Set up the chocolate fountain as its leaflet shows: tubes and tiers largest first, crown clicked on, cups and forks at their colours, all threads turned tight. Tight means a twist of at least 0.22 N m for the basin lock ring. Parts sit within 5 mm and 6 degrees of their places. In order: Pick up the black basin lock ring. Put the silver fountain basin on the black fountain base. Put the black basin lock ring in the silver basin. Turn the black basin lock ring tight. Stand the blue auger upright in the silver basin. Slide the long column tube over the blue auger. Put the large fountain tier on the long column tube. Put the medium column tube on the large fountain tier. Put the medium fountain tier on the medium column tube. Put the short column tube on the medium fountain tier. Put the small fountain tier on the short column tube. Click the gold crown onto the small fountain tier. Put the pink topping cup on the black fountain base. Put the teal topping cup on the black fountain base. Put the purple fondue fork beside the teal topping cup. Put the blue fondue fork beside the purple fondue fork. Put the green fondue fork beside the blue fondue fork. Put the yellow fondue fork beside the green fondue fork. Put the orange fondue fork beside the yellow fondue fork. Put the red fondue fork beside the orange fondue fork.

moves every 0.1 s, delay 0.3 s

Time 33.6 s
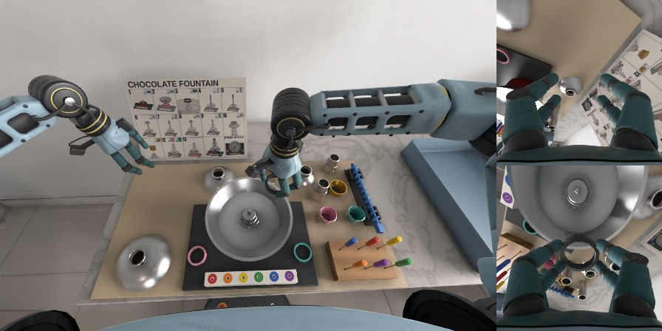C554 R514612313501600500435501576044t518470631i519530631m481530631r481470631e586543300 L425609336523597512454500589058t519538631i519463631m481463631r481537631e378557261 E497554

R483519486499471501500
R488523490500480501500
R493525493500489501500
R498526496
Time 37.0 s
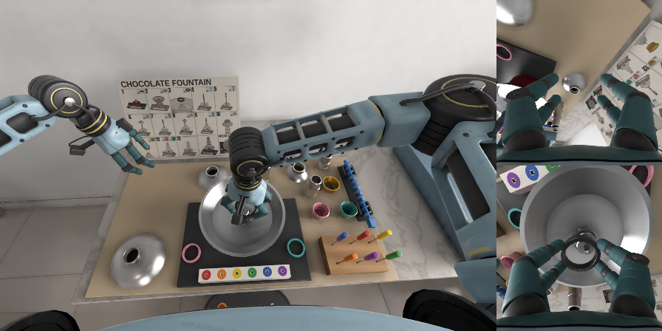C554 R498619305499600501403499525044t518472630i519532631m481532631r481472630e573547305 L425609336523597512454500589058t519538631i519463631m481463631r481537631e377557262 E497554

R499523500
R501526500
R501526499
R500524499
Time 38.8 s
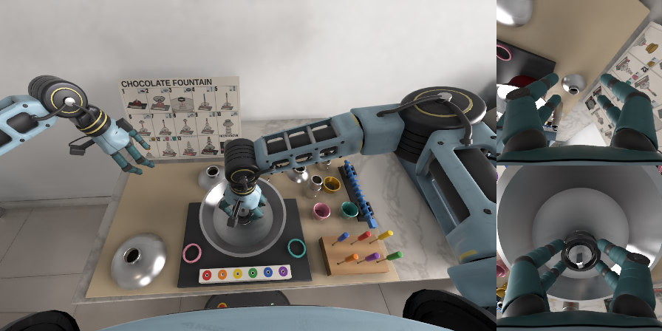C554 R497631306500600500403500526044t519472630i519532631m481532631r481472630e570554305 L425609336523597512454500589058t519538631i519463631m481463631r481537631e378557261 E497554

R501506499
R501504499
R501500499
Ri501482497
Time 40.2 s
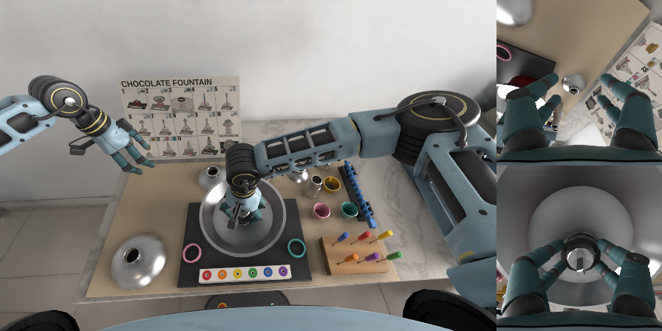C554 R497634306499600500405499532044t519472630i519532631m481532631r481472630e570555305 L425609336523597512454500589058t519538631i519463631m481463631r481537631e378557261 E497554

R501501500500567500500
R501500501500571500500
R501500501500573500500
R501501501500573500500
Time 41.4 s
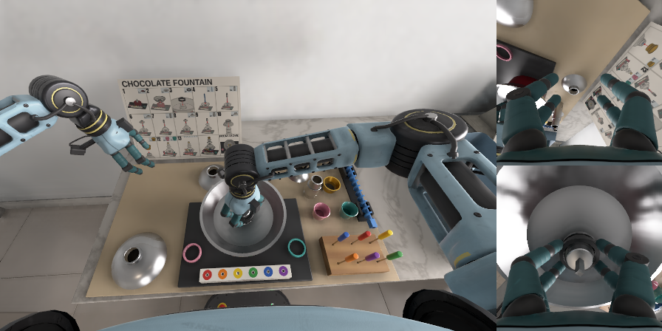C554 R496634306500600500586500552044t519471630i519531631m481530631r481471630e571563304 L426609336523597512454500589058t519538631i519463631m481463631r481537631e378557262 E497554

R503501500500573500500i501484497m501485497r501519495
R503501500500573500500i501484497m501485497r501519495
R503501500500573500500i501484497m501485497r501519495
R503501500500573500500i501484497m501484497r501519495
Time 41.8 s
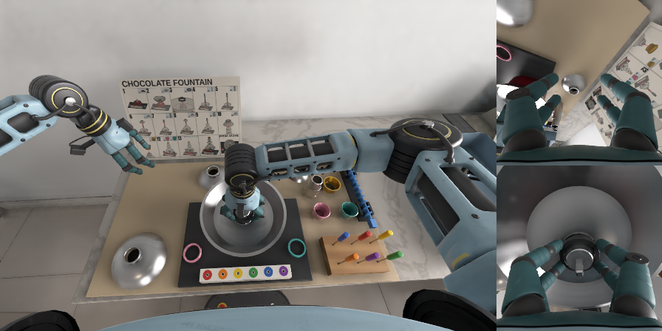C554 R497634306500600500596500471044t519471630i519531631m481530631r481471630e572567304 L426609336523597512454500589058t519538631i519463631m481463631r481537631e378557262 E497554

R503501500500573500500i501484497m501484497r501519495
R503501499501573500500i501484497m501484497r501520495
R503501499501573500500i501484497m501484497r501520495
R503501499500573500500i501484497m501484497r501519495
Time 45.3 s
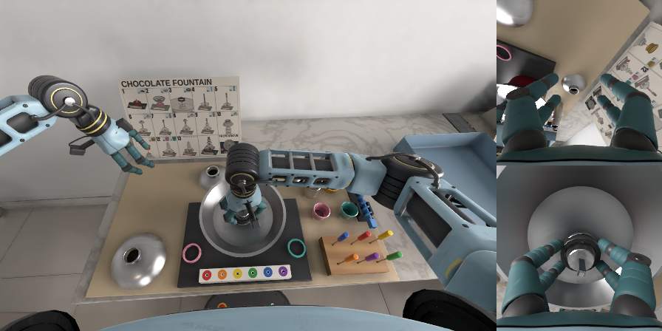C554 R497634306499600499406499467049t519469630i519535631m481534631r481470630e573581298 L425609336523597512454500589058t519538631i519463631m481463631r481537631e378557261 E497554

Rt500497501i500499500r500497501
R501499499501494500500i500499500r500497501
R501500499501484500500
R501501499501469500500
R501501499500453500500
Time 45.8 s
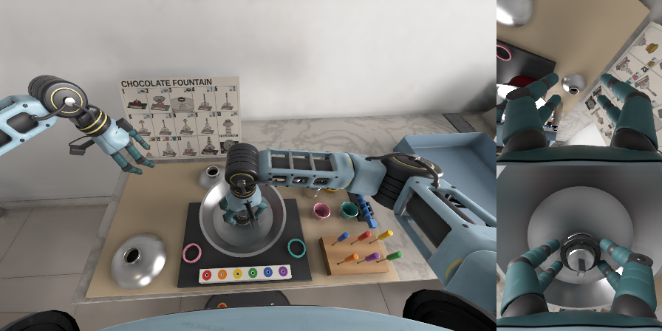C554 R497634306499600500406499466056t519464631i519537631m481537631r481465631e573581298 L425609336523597512454500589058t519538631i519463631m481463631r481537631e378557261 E497554

R501500499500441500500
R501499499500433500500
R501499499500430500500
R501499499500428500500
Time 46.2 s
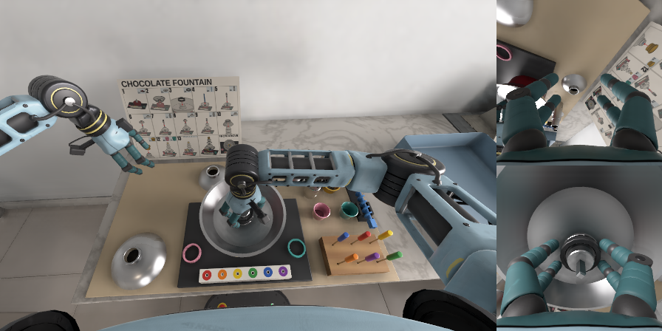C554 R497635306500600500431500427056t519464631i519536631m481537631r481464631e573578299 L425609336523597512454500589058t519538631i519463631m481463631r481537631e378557261 E497554

R501500499501428500500
R501500499501428500500
R501499499501428500500
R501499499500427500500
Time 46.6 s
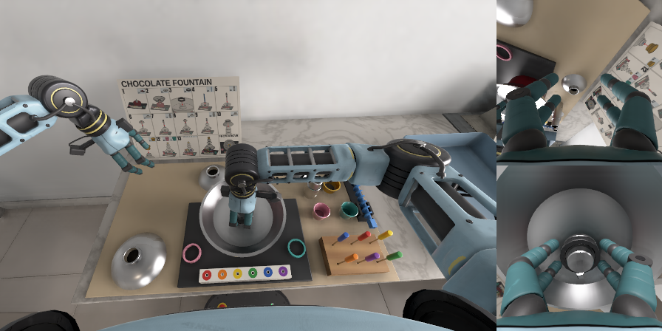C554 R497635306500600500506500400056t519464631i519536631m481537631r481464631e573574301 L425609336523597512454500589058t519538631i519463631m481463631r481537631e378557261 E497554

R501499499500427500500
R501499499500427500500
R501500499500428500500
R501500499500428500500
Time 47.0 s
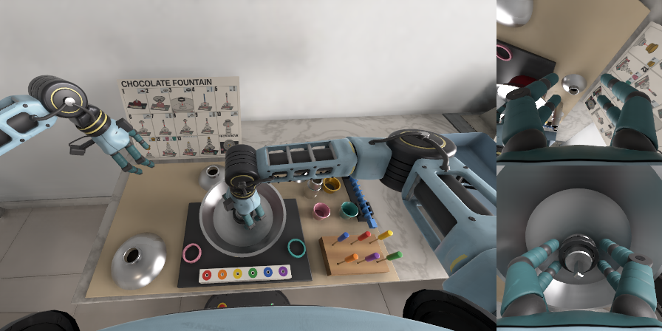C554 R497635306500600500578500437056t519464631i519536631m481537631r481464631e572570302 L425609336523597512454500589058t519538631i519463631m481463631r481537631e378557261 E497554

R501500499500428500500
R501499499500427500500
R501499499500427500500
R501499499500428500500
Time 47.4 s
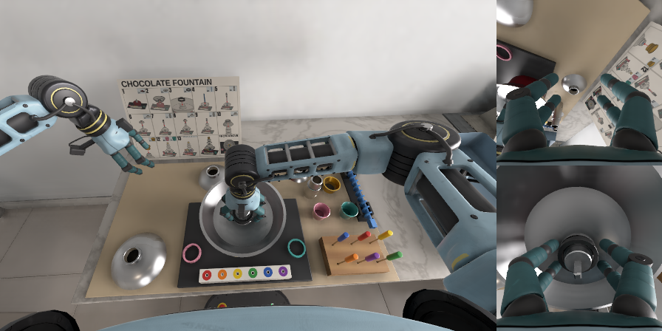C554 R497635306500600500599500515056t519464631i519536631m481537631r481464631e572566303 L425609336523597512454500589058t519538631i519463631m481463631r481537631e378557261 E497554

R501500499500428500500
R501500500500428501500
R501499500500427500500
R501499499500427500500
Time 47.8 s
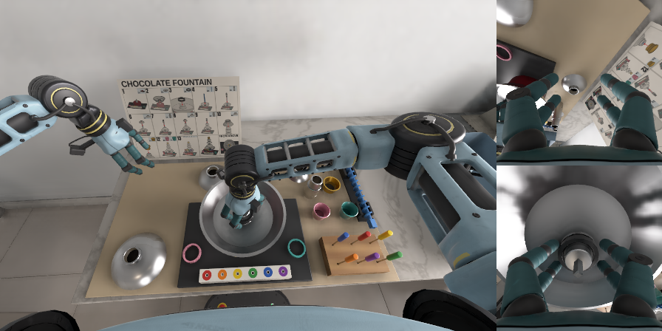C554 R497635306500600500555499584056t519464631i519536631m481537631r481464631e571563304 L425609336523597512454500589058t519538631i519463631m481463631r481537631e378557261 E497554

R501499499500428500500
R501500499500428500500
R501500499500429500500
R501499499500432500500
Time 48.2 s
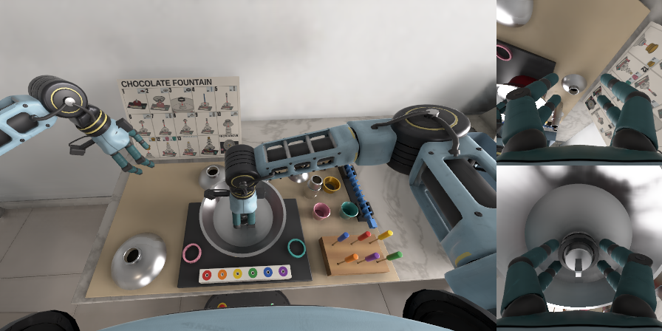C554 R497635306500600501475500597056t519464631i519536631m481537631r481464631e571560305 L425609336523597512454500589058t519538631i519463631m481463631r481537631e378557261 E497554

R501499499500442500500
R501499499500454500500
R501500499500469500500
hold
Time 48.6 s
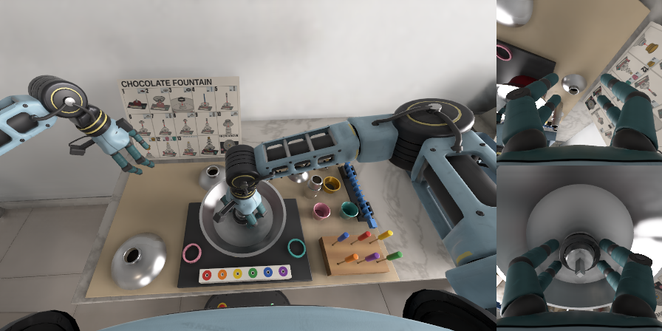C554 R497635306500600500414500551056t519464631i519536631m481537631r481464631e570557305 L425609336523597512454500589058t519538631i519463631m481463631r481537631e378557261 E497554

hold
hold
hold
hold
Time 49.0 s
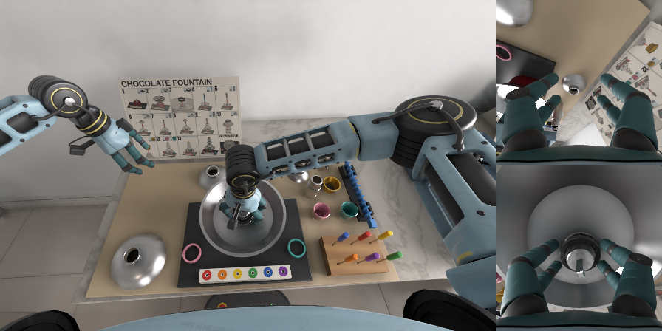C554 R497635306500600500404500526056t519464631i519536631m481537631r481464631e570557305 L425609336523597512454500589058t519538631i519463631m481463631r481537631e378557261 E497554

Rt500511500i500488500m500488500r500511500
Rt500504500i500494500m500494500r500506500
Rt500503500r500504500
Ri500501500m500501500r500501500
Rt500508498i500490498m500490498r500509498
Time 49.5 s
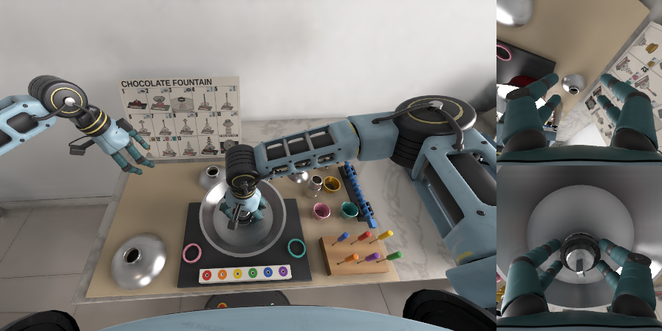C554 R497635306500600500404500526047t519469631i519533631m481531631r481470631e570557305 L425609336523597512454500589058t519538631i519463631m481463631r481537631e378557261 E497554

Rt500513497i500481496m500481496r500518496
Rt500517496i500474493m500474493r500524493
Rt500515496
R501499499500505500500
R501499499500516500500
R501499499500531500500
R501499499500547500500e499501500
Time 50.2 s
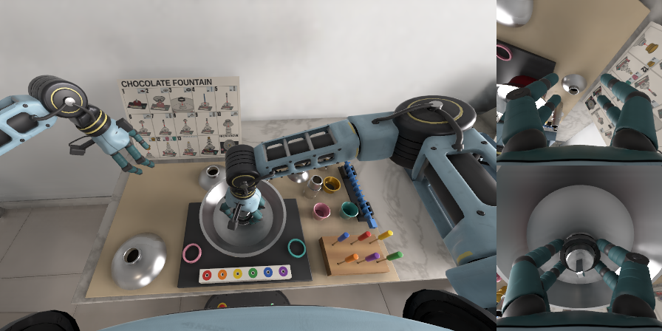C554 R497635306500600500404500527043t519472630i519531631m481530631r481473631e570557305 L426609336523597512454500589058t519538631i519463631m481463631r481537631e378557261 E497554

R501499499500559500500
R501499500500566500500
R501499500500570500500
R501499500500572500500
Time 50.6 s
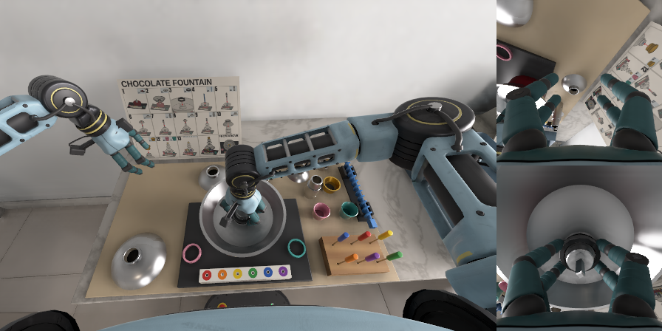C554 R497635306500600500420500560043t519472630i519531631m481530631r481473631e570557305 L425609336523597512454500589058t519538631i519463631m481463631r481537631e378557261 E497554

R501499500500573500500
R502499500500573500500
R502499500500573500500
R502499500500572500500
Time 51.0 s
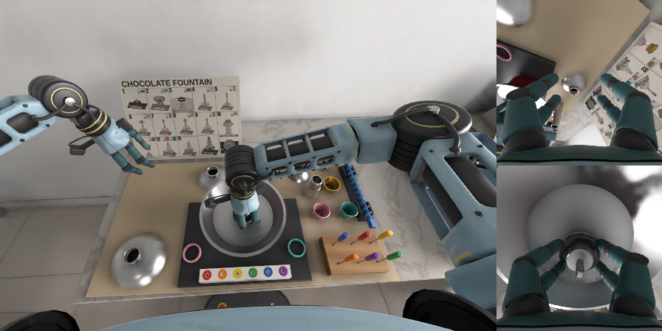C554 R497635306500600500487500599043t519471630i519531631m481529631r481472631e570560305 L425609336523597512454500589058t519538631i519463631m481463631r481537631e378557261 E497554

R502499501500573500500
R502499501500573500500
R502499501501573500500
R502499501501572500500
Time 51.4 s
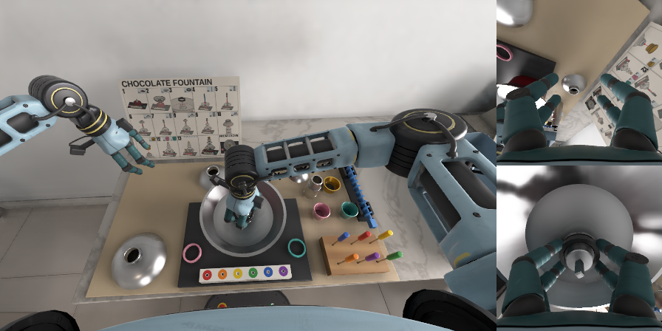C554 R497635306500600500565500576043t519471630i519530631m481529631r481472631e571563304 L426609336523597512454500589058t519538631i519463631m481463631r481537631e378557261 E497554

R502499501501572500500
R503499501500573500500
R503499501500573500500
R503499501500573500500
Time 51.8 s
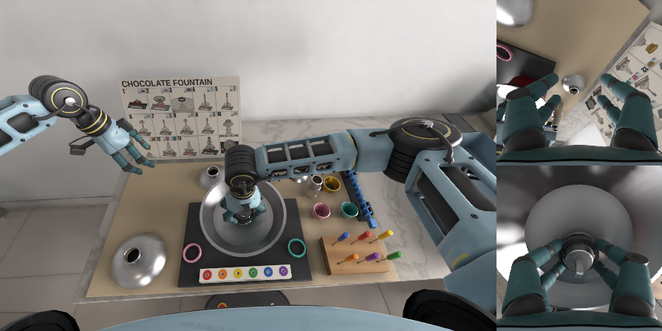C554 R496635306500600500600500503043t519471630i519530631m481529631r481471631e572567303 L426609336523597512454500589058t519538631i519463631m481463631r481537631e378557262 E497554

R503499500501573500500
R503499500501573500500
R503499500500573499500e500510497
R503499500500572500500
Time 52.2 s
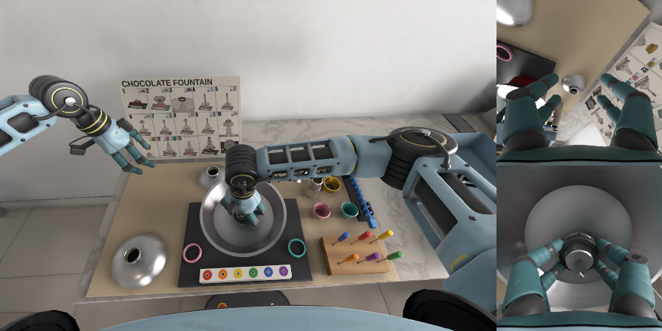C554 R497635306500600500569500428043t519471630i519530631m481529631r481472631e573571302 L426609336523597512454500589058t519538631i519463631m481463631r481537631e379557262 E497554

R503499500500572500500
R503499500500572500500
R503499500500571500500
R503499499500568499500
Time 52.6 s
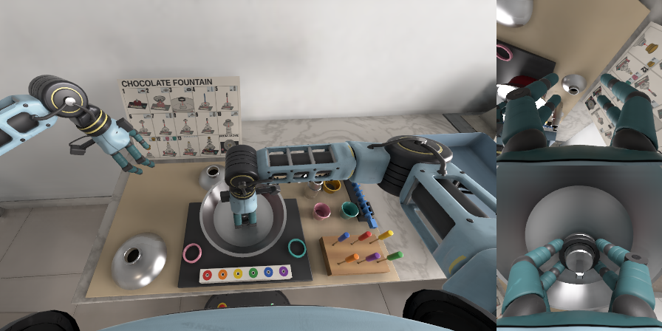C554 R496635306500600500493500400043t519471630i519530631m481529631r481472631e573575300 L426609336523597512454500589058t519538631i519463631m481463631r481537631e378557261 E497554

R503499499500559499500
R503499499500547500500
R503499499500531500500
R503499499500517500500
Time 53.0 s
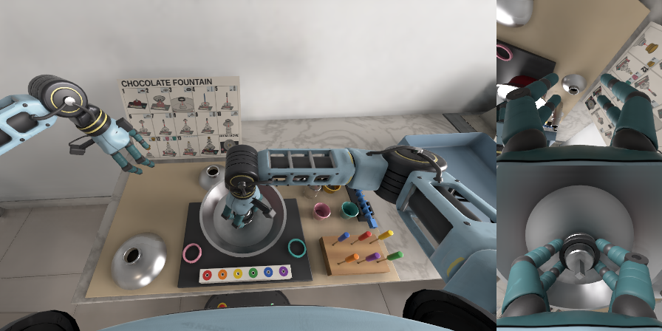C554 R496635306500600500424500436043t519471630i519530631m481529631r481472631e573579298 L426609336523597512454500589058t519538631i519463631m481463631r481537631e378556261 E497554

hold
hold
hold
hold
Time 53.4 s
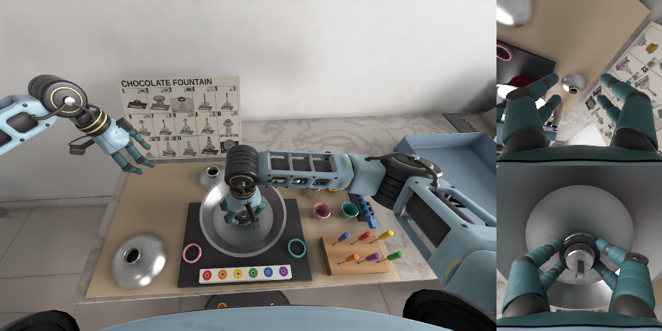C554 R497635306500600500406500466043t519471630i519530631m481529631r481472631e573581297 L426609336523597512454500589058t519538631i519463631m481463631r481537631e378556261 E497554

R501499499500500500500
hold
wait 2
R501500499500500500500t499515497i501477493m501477492r501523492
hold
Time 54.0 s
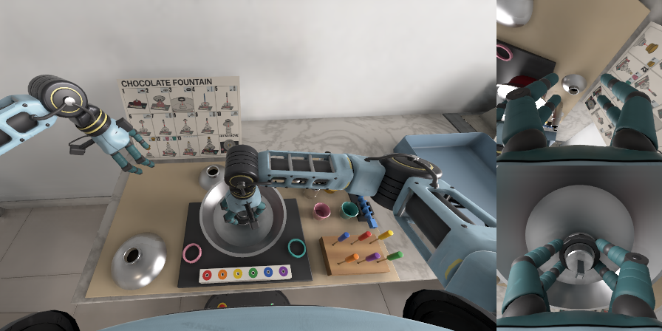C554 R496635306500600500405500467043t519471630i519530631m481529631r481472631e573581298 L426609336523597512454500589058t519538631i519463631m481463631r481537631e378556261 E497554

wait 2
Rt500510498i501483496m501483496r501516496
R501499499t500503499i500495499m500495499r500505499
Rt500499500i500501500m500501500r500499500
Rt500497500i500503500m500503500r500497500
Rt500495500i500505500m500505500r500494500
Rt500494500i500505500m500506500r500493500
hold
Rt499498500i500501500m500502500r500497500
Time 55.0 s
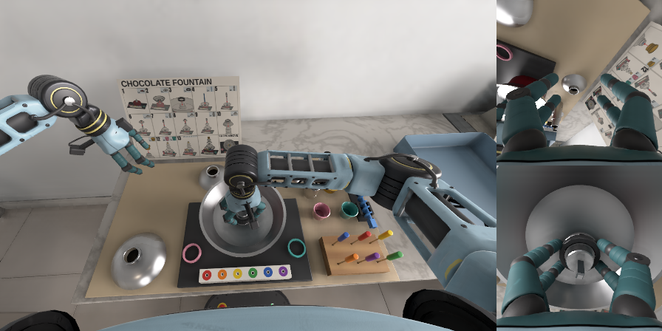C554 R496635306500600500406500467050t519468631i519534631m481532631r481469631e572581298 L425609336523597512454500589058t519538631i519463631m481463631r481537631e378557261 E497554

R501500499500497500500r500499500
R502500499500488500500i500499500
R502499499500475500500
R502499499500459500500
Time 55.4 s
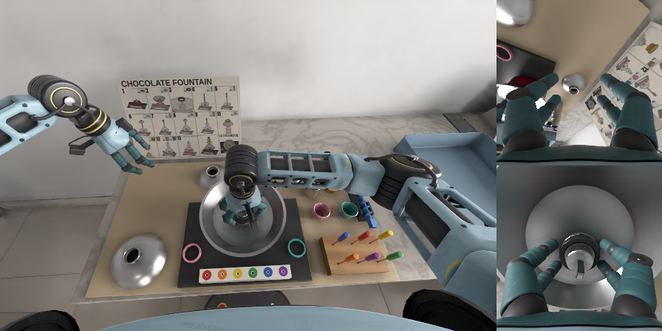C554 R496635306500600500406500467057t518464631i519537631m481536631r481464631e572581298 L425609336523597512454500589058t519538631i519463631m481463631r481537631e378557261 E497554

R501499499500445500500
R501499499500436500500
R501499499500431500500
R501499499500429500500
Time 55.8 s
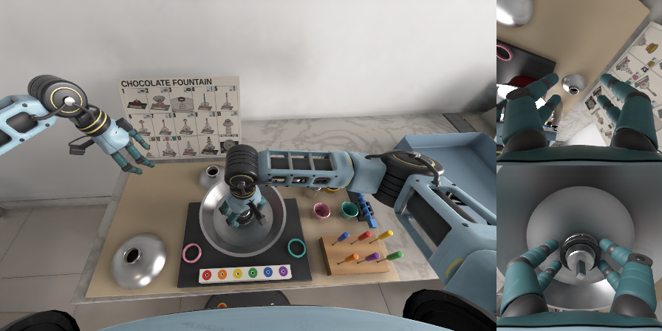C554 R496635306500600500426500433056t518464631i519536631m481536631r481464631e573579299 L425609336523597512454500589058t519538631i519463631m481463631r481537631e378557261 E497554

R501500499500428500500
R501500499500428500500
R501499499500428500500
R501499499500427501500
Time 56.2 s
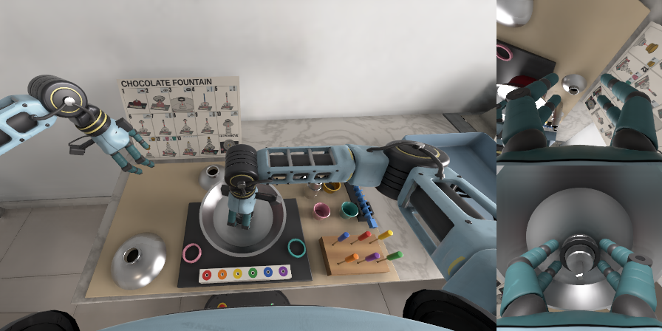C554 R497635306500600500497500400056t518464631i519536631m481536631r481464631e573574301 L425609336523597512454500589058t519538631i519463631m481463631r481537631e378557261 E497554

R501499499500427501500
R501500499500427501500
R501499499501428500500
R501499499501428500500
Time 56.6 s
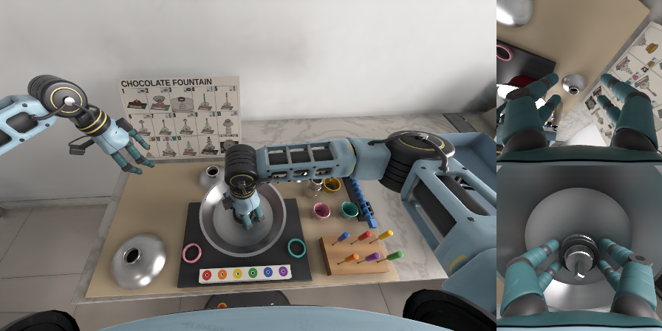C554 R496635306500600500572500431056t518464631i519536631m481536631r481464631e572570302 L425609336523597512454500589058t519538631i519463631m481463631r481537631e378557261 E497554

R501499499500428500500
R501500499500428500500
R501500500500428500500
R502499500500427501500
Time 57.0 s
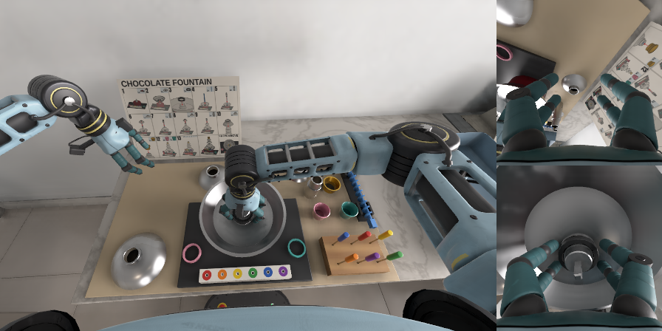C554 R497635306500600500600500507056t518464631i519536631m481536631r481464631e572566303 L425609336523597512454500589058t519538631i519463631m481463631r481537631e378557261 E497554

R502499499500427500500
R501499499500427500500
R501499499500428500500
R501500499500428500500
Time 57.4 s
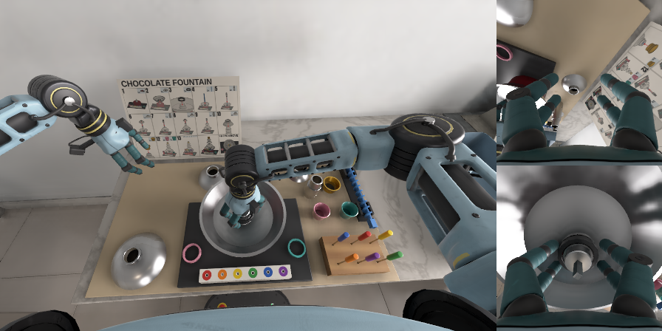C554 R497635306500600500562500579056t518464631i519536631m481536631r481464631e571563304 L425609336523597512454500589058t519538631i519463631m481463631r481537631e378557261 E497554

R501500499500428500500
R501500499500427500500
R501499499500428500500
R501499500500431500500
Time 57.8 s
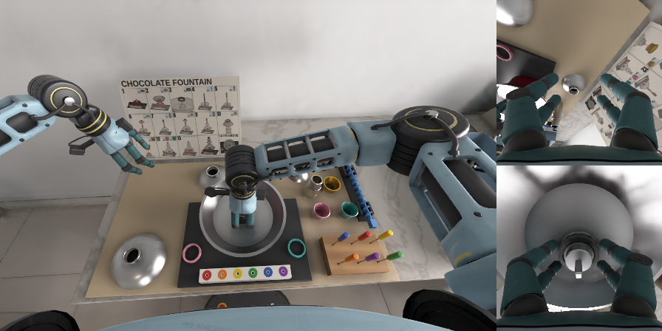C554 R497635306500600500484500599056t518464631i519536631m481536631r481464631e571560305 L425609336523597512454500589058t519538631i519463631m481463631r481537631e378557261 E497554

R501499499500437500500
R501500499500449500500
R501500499500462500500
R501500499500477500500
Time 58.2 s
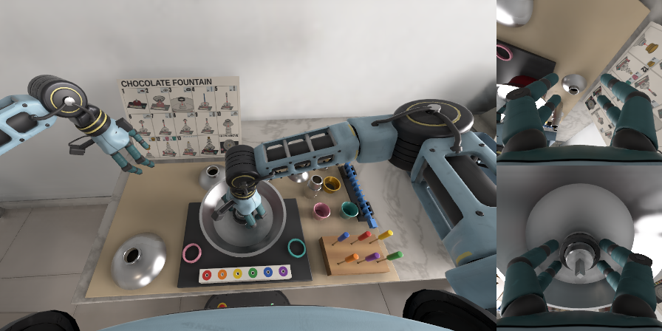C554 R497635306500600500418500557056t518464631i519536631m481536631r481464631e570558305 L425609336523597512454500589058t519538631i519463631m481463631r481537631e378557261 E497554

hold
hold
hold
hold
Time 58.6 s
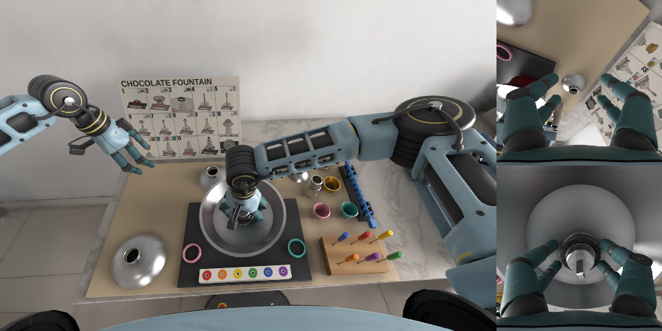C554 R497635306500600500403500526056t518464631i519536631m481536631r481464631e570557305 L425609336523597512454500589058t519538631i519463631m481463631r481537631e378557261 E497554

Rt500507500i500493500m500493500r500507500
Rt500502500i500497500m500497500r500503500
Rt500507500i500489499m500489499r500511499
R501499499i500501500m500499500r500505500
Ri500501500m500501500r500505500
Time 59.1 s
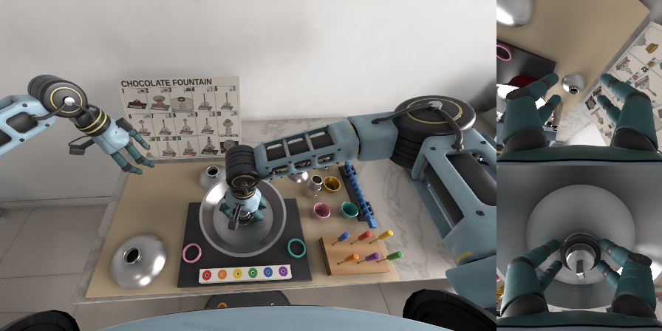C554 R497635306500600500403500525050t518467631i519534631m481533631r481467631e570557305 L425609336523597512454500589058t519538631i519463631m481463631r481537631e378557261 E497554

Ri500493499m500493499r500505499
Rt500508498i500481496m500482496r500514497
Rt500514497i500473493m500473493r500522494
R501499499500503500500i500474493
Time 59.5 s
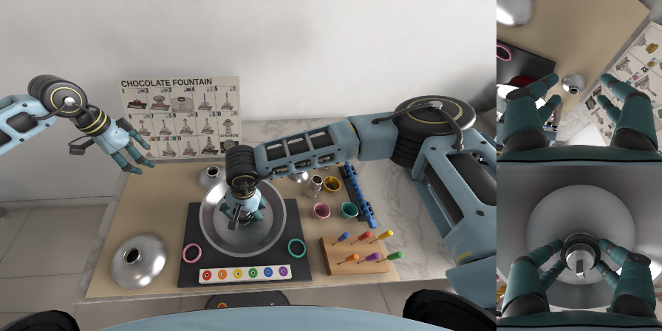C554 R497635306500600500403500526048t518470631i519534631m481533631r481471631e570557305 L425609336523597512454500589058t519538631i519463631m481463631r481537631e378557261 E497554

R501499499500512500500t500514496r500522493e499499500
R501499499500524500500i500476493m500477493
R501499499500541500500
R501499499500554500500
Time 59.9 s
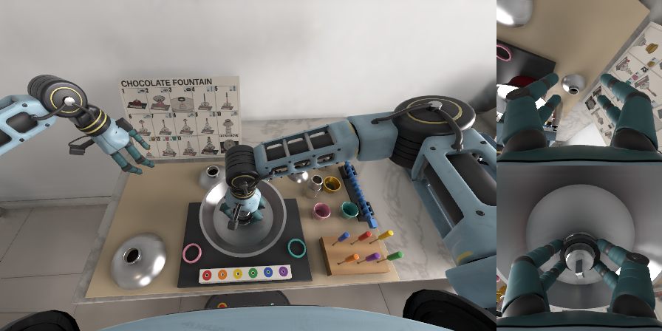C554 R497635306500600500404500529044t518470631i519531631m481530631r481472631e570557305 L426609336523597512454500589058t519538631i519463631m481463631r481537631e378556261 E497554

R501499499500564500500
R501499499500569500500
R501499499500572500500
R501499500500572500500
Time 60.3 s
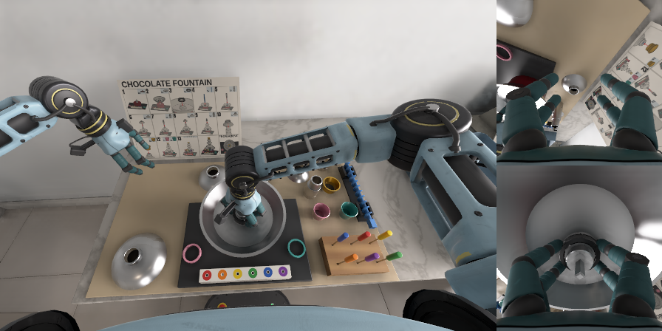C554 R497636306500600500434500575044t519470630i519531631m481530631r481472631e570559305 L425610336523597512454500589058t519538631i519463631m481463631r481537631e378557261 E497554

R501499500500572500500
R501499500500573501500e502506499
R501499500501573500500
R501499500501573500500
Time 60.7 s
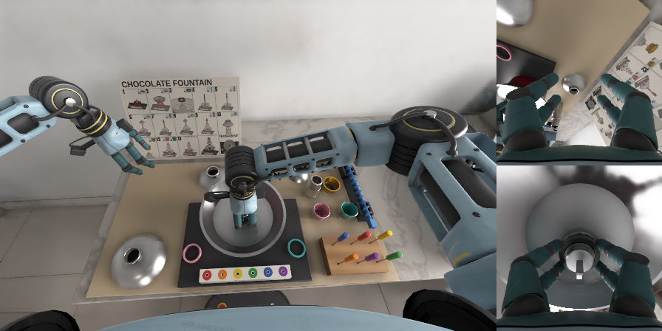C554 R497636306500600500510500600044t519470630i519531631m481529631r481471631e571562305 L425610336523597512454500589058t519538631i519463631m481463631r481537631e378557261 E497554

R502499501500573500500
R502499501500573500500
R502499501500573500500
R502499501501572500500t500515497i500478494m500479494r500523493
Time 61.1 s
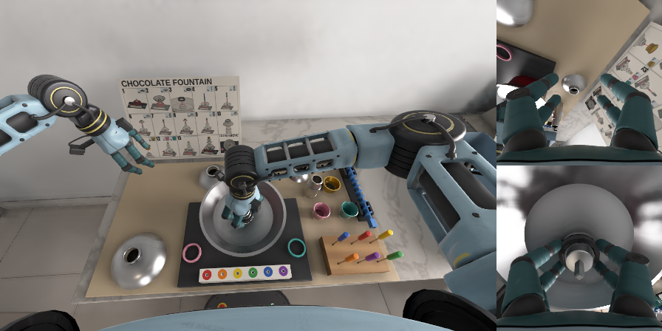C554 R496635306500600500580500559044t519470630i519530631m481529631r481471631e571564304 L426609336523597512454500589058t519538631i519463631m481463631r481537631e378557261 E497554

R502499501501572500500
R502499501501572500500
R503499501500573500500
R503499501500573500500
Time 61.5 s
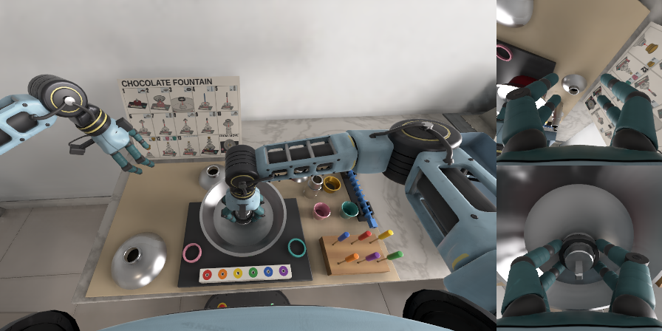C554 R496635306500600500598500481044t519470630i519530631m481529631r481471631e572567303 L426609336523597512454500589058t519538631i519463631m481463631r481537631e378557262 E497554

R503499501500573500500
R503499500500573499500
R503499500500573499500
R503499500500573500500
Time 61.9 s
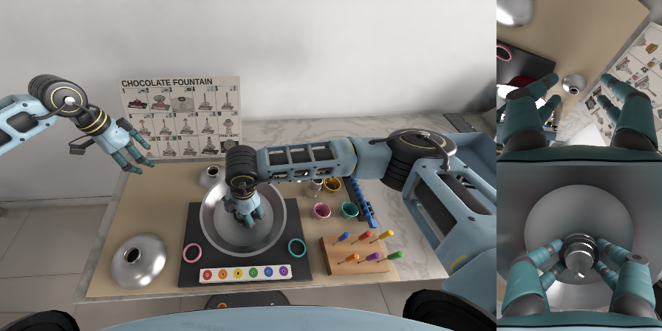C554 R496635306499600500552500414044t519470630i519530631m481529631r481471631e573571302 L426609336523597512454500589058t519538631i519463631m481463631r481537631e378557262 E497554

R503499500500572500500
R504499499500572500500
R503499499500569500500
R503499499500564500500e499510495
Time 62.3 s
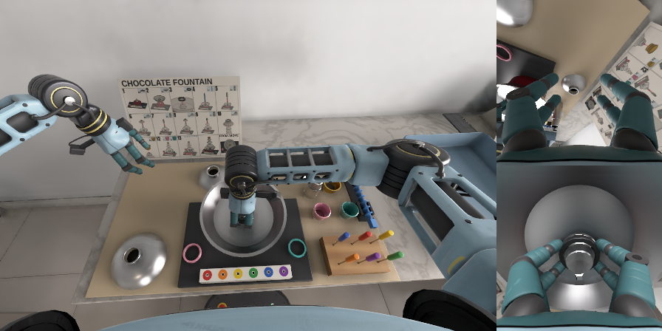C554 R496635306500600500471500404044t519470630i519530631m481529631r481471631e573576300 L426609336523597512454500589058t519538631i519463631m481463631r481537631e378556261 E497554

R503499499500552500500
R503499499500538500500
R502499498500522500500
hold
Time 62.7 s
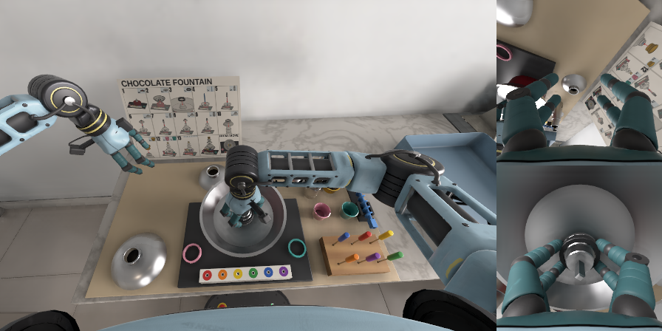C554 R497635306500600500414500449044t519470630i519531631m481530631r481472631e573580298 L426609336523597512454500589058t519538631i519463631m481463631r481537631e378557261 E497554

hold
hold
hold
Rt500510498i500483496m500484496r500516496
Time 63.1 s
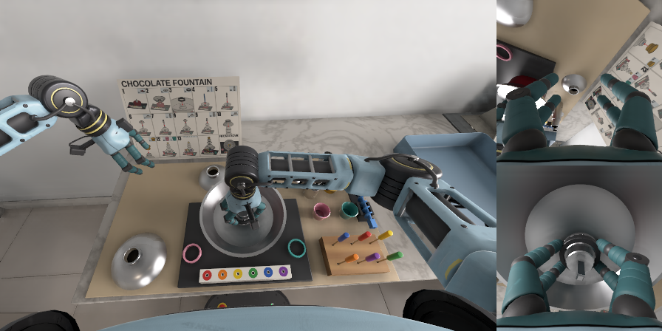C554 R496636306500600500406500467044t519471630i519531631m481530631r481472631e573582297 L426609336523597511454500589058t519538631i519463631m481463631r481537631e378557261 E497554

Rt500503499i500495499m500495499r500505499
Rt500499500i500501500m500501500r500499500
R502499498t500497500i500503500m500503500r500497500
Rt500495500i500504500m500504500r500495500
hold
R501500499500500500500
Ri500501500
R501500500500498500500m500501500r500498500
